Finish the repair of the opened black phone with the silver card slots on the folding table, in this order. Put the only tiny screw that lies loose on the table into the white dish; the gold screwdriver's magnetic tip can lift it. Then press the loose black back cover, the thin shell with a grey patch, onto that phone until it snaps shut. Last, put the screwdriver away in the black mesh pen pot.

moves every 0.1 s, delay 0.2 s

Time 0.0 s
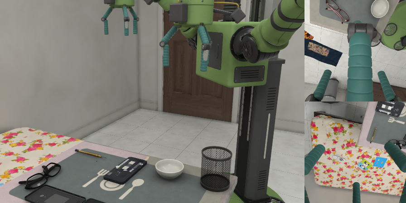C514 R479504507500600500529500404102e508462568 L524517417500600500471500596102e593473426

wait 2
L501501498
L503501495500499501500
L505502491499498501500
L508504487499497502500e511504498
L511506483499496503500e514505498
L513508479499496503500e517507498
L515510477499496504500e519510497
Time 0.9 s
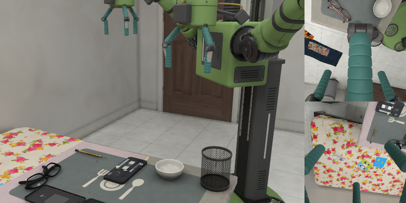C514 R479504506500600500529500404102e508462568 L526518414499600499469500595102e594474425

L517513475499495504500e521513496
L518517473499495505500e523517495
L518521473499495505500e523520494
L518525473499496505500e522523494
L516529475500497505500e521525494
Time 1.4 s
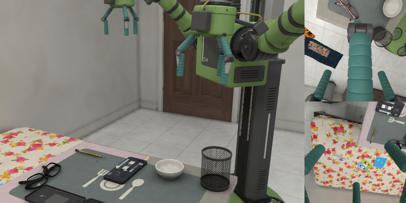C514 R479504506500600500529500404102e508462568 L532523405493600498463499593102e602478424

L513533478500498504500
L509537481501500505500
L505541485501501505500e512534492
L499543489500503505500e509537492
L492545495500505505500e503536492
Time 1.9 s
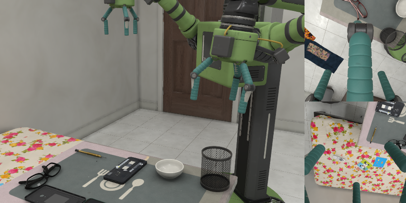C514 R479504506500600500529500404102e508462568 L537535396486599498460496592102e610488421

L485545500499508505500e498537492
L478544505499510505500e493535492
L472541510498512505500e487534491
L465537514497514505500e481531491
L460533518496516504500
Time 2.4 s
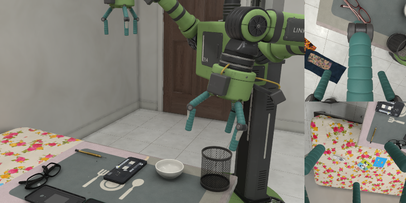C514 R479504506500600500529500404102e508462568 L533552395479598500469494595102e611502418

L456528521494517504500
Re500500501 L453523524493519505500e470519495
L452517525491520505500e469513495
L451511526489521505500e468506496
Re499499501 L449506527487522505500e465501497
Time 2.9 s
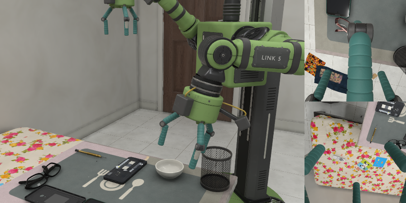C514 R479504506500600500529500404102e508462568 L518564401474597499490499599102e603513416

L452501526486520505500e466497498
Re499501500 L456497524486520505500e468493499
Re499502500 L460493521486519505500e471490500
Re499503500 L463490519485518504500e473487501
L467488516485517504500e475485503
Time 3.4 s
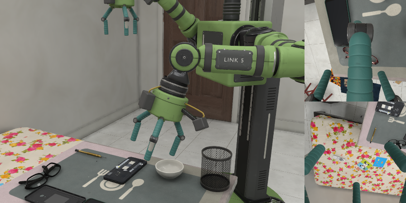C514 R479504506500600500529500404102e507461569 L499565411466594491517516597102e590514414

L471487514485515503500e477484503
L475486511486514503500e482483503
L478486508486512502500e484484503
L481486506487511502500e487485503
L484488505489509502500e489486503
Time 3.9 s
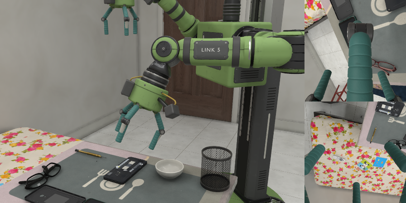C514 R479504506500600500529500404102e507462569 L487561417459589481536535586102e580509415

L488489503491508502500e491487503
L491491502492506501500e492488503
L493493501494505501500e495492502
Le496493502
L497498501
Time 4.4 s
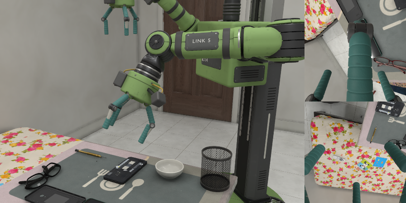C514 R479504506500600500529500404102e507462569 L482556418455585474545547576102e576503416

hold
hold
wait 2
R500502500 L500501500
R500507500e502504500 L500507500e500508500
R500515500e502513500 L501515500e500517500
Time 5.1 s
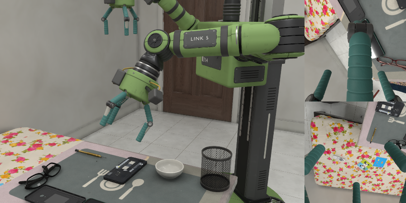C514 R479504506500600500529500404102e507462568 L481556419454584473546549574102e575501417

R500525500e501522500 L501525500e500526500
R500533500e499528501 L500533500e500531500
R500534500e499530502 L500535500e499532500
R500533500e499530502 L500534500e499531500
R500530500e500529500 L500530500e500529500
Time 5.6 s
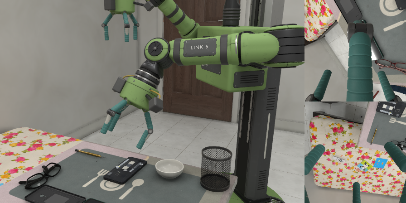C514 R479511506500600500529500404102e508467569 L481562419454584473546549574102e575508417

R500529500e500529500 L500529500e500529500
R500528500e500529500 L500528500e500529500
R500527500e500529500 L500527500e500528500
R500523500e502528498 L500523500e500527500
R500515500e502521498 L500515500e500519500
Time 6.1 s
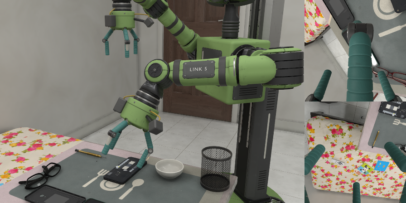C514 R479523506500600500529500404102e507479569 L481574419454584473546549574102e574519417

hold
hold
hold
R500501500
hold
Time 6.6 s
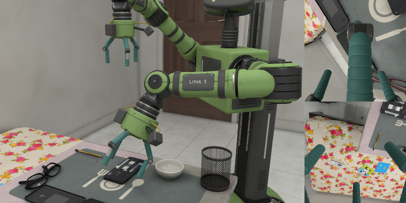C514 R479529506500600500529500404102e508486568 L481580419454584473546549574102e575526417

hold
L477503501497497497494
L454506502494493495487
L433509504491491493500
L425511506490489493494
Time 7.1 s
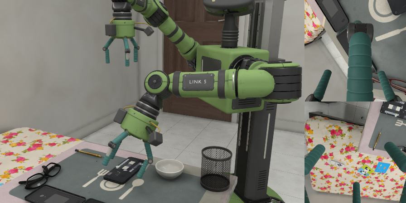C514 R479529506500600500529500404102e508486568 L480580419454584472546549574101e574526417

L428513505491490493500
L433514504491490494500
L442516503492491495497
L451518501493493496500
L465516500495495497500
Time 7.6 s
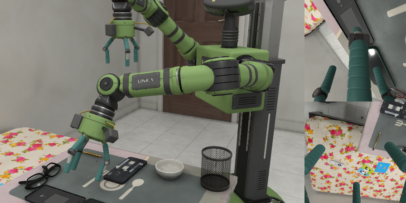C514 R479529506500600500529500404102e508486568 L454584420467585458541553574083e541526433

hold
L491505500
hold
hold
hold
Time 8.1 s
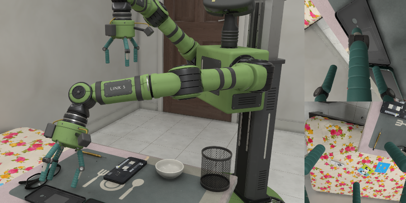C514 R479529507500600500529500404102e508486568 L441589420475583451539556574080e525534451

hold
L499508499
L498515499
L498520500
L498520500
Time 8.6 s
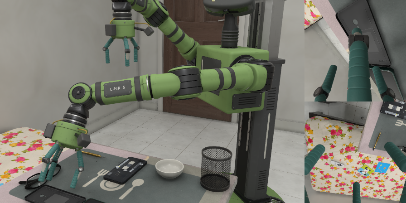C514 R479529507500600500529500404102e508486568 L441590420474583450539556573080e525534451

L499516500
L500512501
Re500500500 L503507507e501497498
L506504513
L511501521
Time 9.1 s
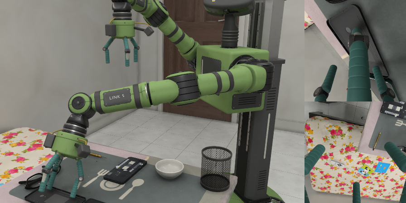C514 R479529506500600500529500404102e508486568 L440597420474583450539556573080e524538453

L515501527
L517501530
L517501530
L514501525
L511500520
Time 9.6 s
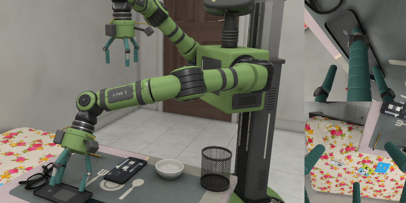C514 R479529506500600500529500404102e508486568 L444597429474583450538556573080e526534449

L506495511
L502488505501499500500
L500484501509495501500
L500483499517491502507
L501487497525487503500
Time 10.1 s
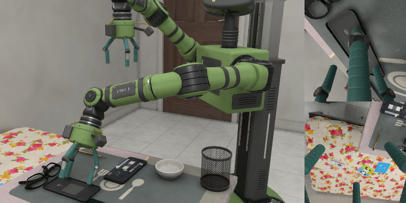C514 R479529506500600500529500404102e508486568 L448596435474583450538556574080e528531446

L501490496529486504514
L502494495531485505500
L502496494531485505507
L502499493531484505500
L502502493531484505500
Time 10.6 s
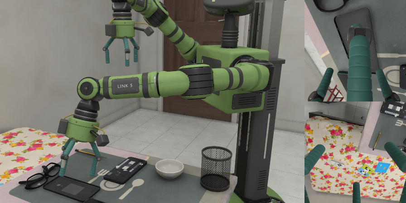C514 R479529506500600500529500404102e508486568 L448591434476594476522529593097e531531443

Re500500500 L501505494531485505500e506512493
L502507495529486505500
L501506496521490503500
L500503498512494502500
hold
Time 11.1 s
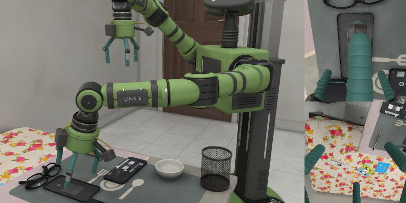C514 R479529506500600500529500404102e508486569 L449592431471595510501490599101e534535439

hold
hold
L501507499
L501514498
L502518498
L501517499500501500500
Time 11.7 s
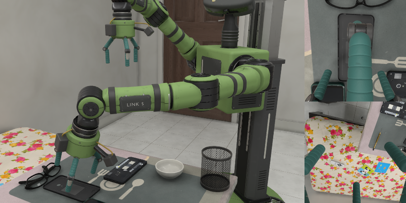C514 R479529506500600500529500404102e508486568 L449593431470594516498483599101e534537439

L501514500
L500510500
L500507500
hold
hold
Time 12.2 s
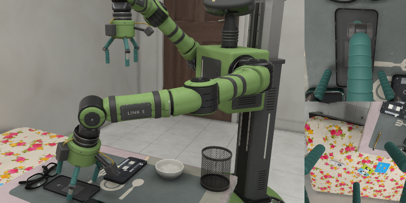C514 R479529506500600500529500404102e508486568 L449599430470594516499483599101e534540439

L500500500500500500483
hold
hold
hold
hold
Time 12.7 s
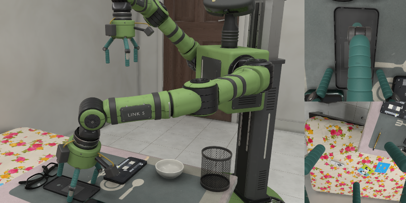C514 R479529507500600500529500404102e508486568 L449599431470594516499483599089e534541439

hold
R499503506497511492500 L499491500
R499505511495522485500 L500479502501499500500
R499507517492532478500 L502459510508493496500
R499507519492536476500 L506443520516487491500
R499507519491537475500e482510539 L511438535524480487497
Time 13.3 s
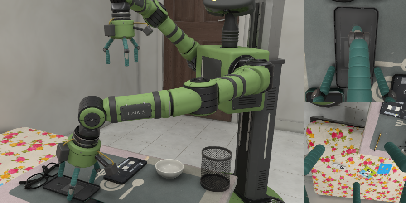C514 R479529507505600498521497402102e506487570 L449598430470594516499483599086e534540439

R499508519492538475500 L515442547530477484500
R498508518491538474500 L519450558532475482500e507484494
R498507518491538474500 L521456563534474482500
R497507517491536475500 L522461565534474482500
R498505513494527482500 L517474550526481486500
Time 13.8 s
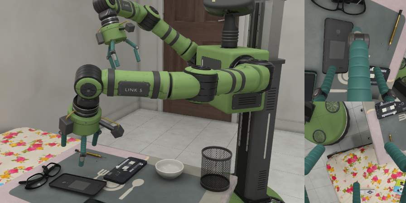C514 R478532515531592477470487406102e499491585 L453577443478590537472458586084e533532440

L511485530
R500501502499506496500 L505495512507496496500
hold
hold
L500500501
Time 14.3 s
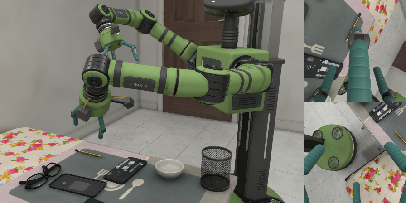C514 R477534519540581458438491422102e496495599 L459566460480579558446442561084e539531434

hold
L500500499500500500507
L498506490494504502500
L494514476485510505513
L491522465477515507500
L488527458472518508505
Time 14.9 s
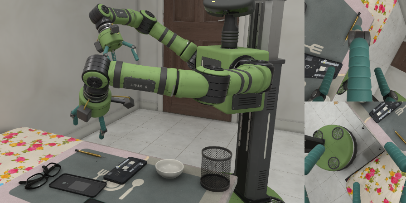C514 R477534519541581458438491422102e496495599 L459567460481579558446442561091e539532434

L489530457471519509500
L489532458470519509500
L490536461470519509500
L490540465470518509500
L492541473477515507500
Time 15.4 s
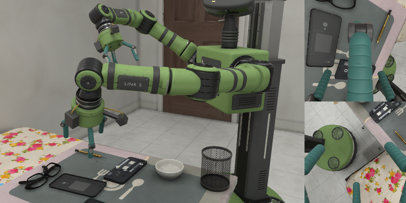C514 R477534519541581458438491422102e496495599 L455577446482593533468462587102e534531439

L495539481485509505500
Re500500500 L497530489e501510498
L499518495
hold
hold
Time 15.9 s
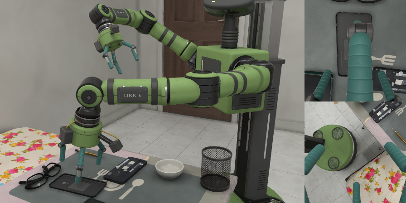C514 R477534519541581458438491422102e496495599 L452591435478597510487487598102e534535438

L500500500500500500500
hold
hold
L499507500
L499514499
L499518499
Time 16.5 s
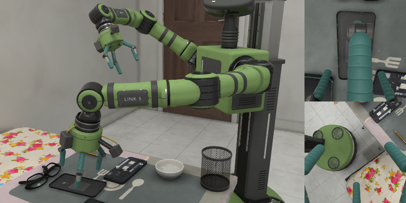C514 R477534519541581458438491422102e496495599 L452593435477597509487488598102e534536438

L499518499
L499514500
L500511500
hold
L500504500
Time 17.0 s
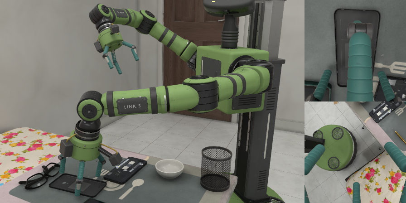C514 R477534519541581458438491422102e496495599 L452599435478597509487488598102e534539439

hold
L500501500500500500482
hold
hold
hold
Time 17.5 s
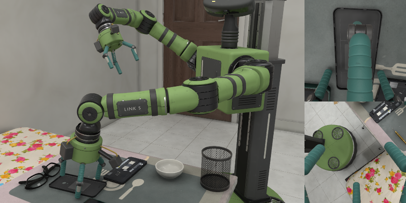C514 R477534519541581458438491422102e496495599 L452600435477597509487488598094e534540439

hold
hold
R499502505498509494500 L499492501
R498504510496518488500 L500480502501499500500
R496506515494527482500 L501461508507495497500
R496506518493530480500 L505446516514489493500
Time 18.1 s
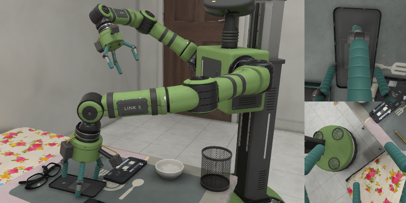C514 R478534519541580457435492424102e496495599 L452600435478597509487488598086e534539439

R496506518492530479500 L508443527522484490500
R496507517492530479500e510513548 L512447538527480487500
R495507517492530480500 L514454546530479486500
R495507517493530480500 L515458552531478485500e502490499
R495508517493530480500e515520545 L517462555531478485500
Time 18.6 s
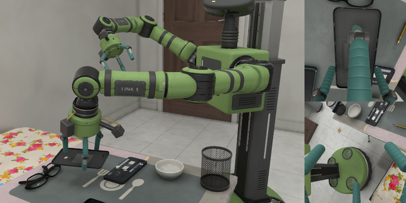C514 R476537526539564434411507455102e497500616 L454581443484595527469469590086e532533442

R494510516493530479500e515524544 L517465558531478485500
R493512515493530480500e516526542 L518468559531478485500
R492513513493530480500e516526538 L518471560531478485500
R492515509493530480500e515526533 L518473561531477485500
R491516504493530480500e513525527 L518474561532477485500
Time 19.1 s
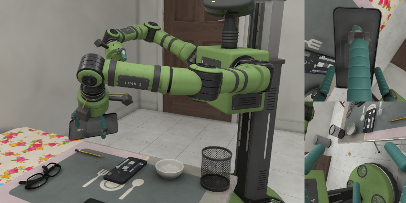C514 R474540532523549416405530492102e503507634 L460567465488579560438447558086e535531438

R492516497493530480500 L518475562532477485500
R492514491493529480500 L518477562532477485500
R494512485494523484500 L517478562532478485500
R495510483496517489500 L517479562532478485500
R497508486 L517480562532477485500
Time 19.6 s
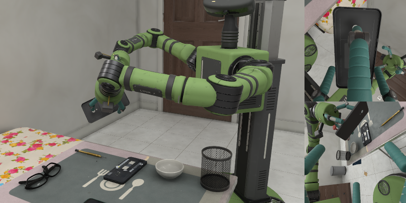C514 R470546532499538407420555523102e508516644 L466557488479553582416447513086e545537429

R498505492 L516481560531477486500
L515483552527480488500
L512487542522484491500
L508492526514490494500
hold
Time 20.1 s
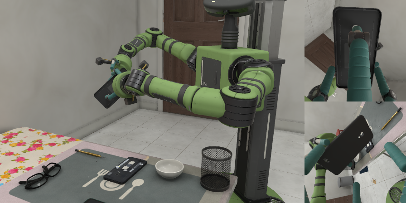C514 R469549528491535407427561530102e506515642 L472549511461524589411467470086e553543424

L502498505
L501500502501500500500
L500500501
hold
R500500498
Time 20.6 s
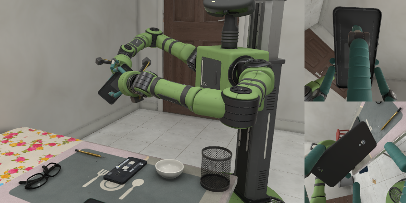C514 R469549528491536407427561530102e506515642 L474548516456518588412474461086e554543423

R500502492
R499504485
R499506481
R499506481
R499505485
R499504489
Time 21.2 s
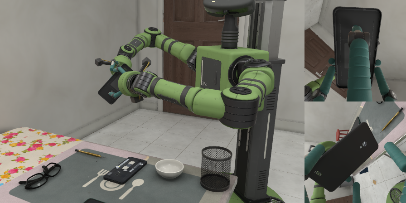C514 R469550525491536407427561530102e504514639 L474548516456517588412473461086e554543423

hold
hold
hold
R500500500500500500482
hold
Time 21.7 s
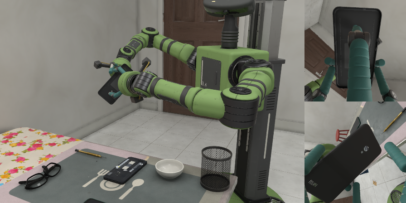C514 R469551520491536407427561530102e501514636 L474548516456517588412473461086e554543423

hold
hold
hold
hold
L500500500500500500512
hold
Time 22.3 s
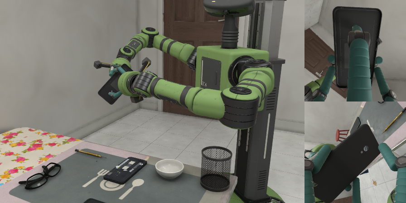C514 R469551520491536407427561530086e501514636 L474548516456517588412473461086e554543423

hold
hold
L503499494
L508497485
L510498471497500499500
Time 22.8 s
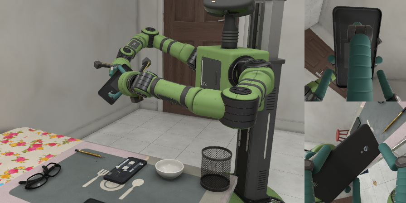C514 R469551520491536407427561530086e501514636 L474548516456517588412473461098e554543423

L509501459490501496500
R501499506 L502509456482502493500
R502500517 L491517458476502491500
R504500529 L482525465472502490500
R505500536 L475530471470502489500
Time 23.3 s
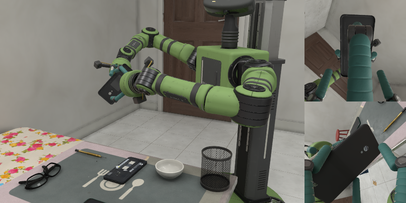C514 R469551521491536407427561530086e501514636 L476549504458528586410473465098e561541420

R506500535 L472532475469502489482
R504500529 L470533478469502489500
R503500521 L469534481469502489468
L468535484469502489500
L468536486469502489480
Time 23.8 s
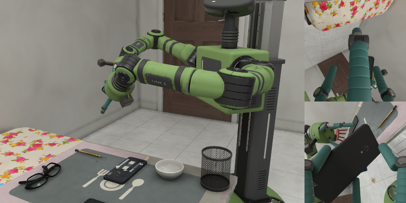C514 R471551533491535407427561530086e509517646 L467560493467564569406475478075e551532425

L468536488469503489500
L469536489469503490478
L470536491469503490500
L471537493469502490500
L473539495469502490500
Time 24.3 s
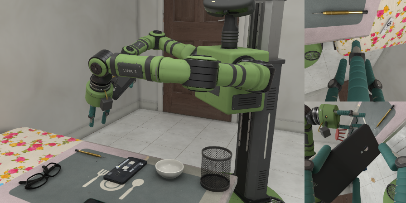C514 R471551535491536407427561531086e511518648 L455574488481591538402484491031e533525441

L476538498473502491500
L480536501479502493500
L486528503487501496500
hold
L497509502
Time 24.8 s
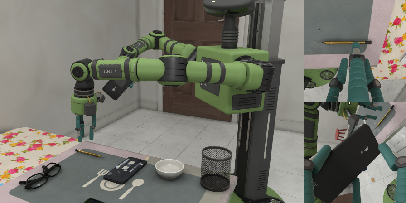C514 R471551535491536407427561531086e511518648 L445588486494600504400494497032e518528468

L499503501499500500500
hold
hold
hold
hold
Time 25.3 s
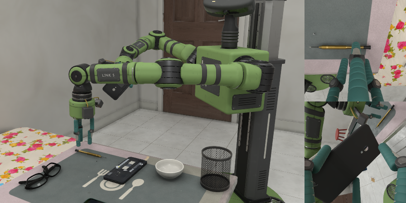C514 R471551535491536407427561530086e511518648 L444591487495600500400495498032e516532476

L501508500
L501516501
L501522501
L500522501
L500518500
L500513500
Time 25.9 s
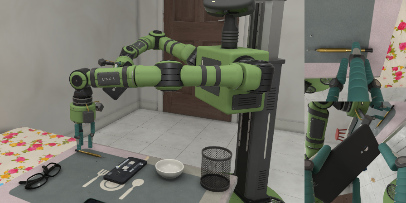C514 R471551535491536407427561530086e511518648 L444596487495600500400495498032e515534475

L500508500
L500504500500499500500
hold
L500501500500500500475
hold
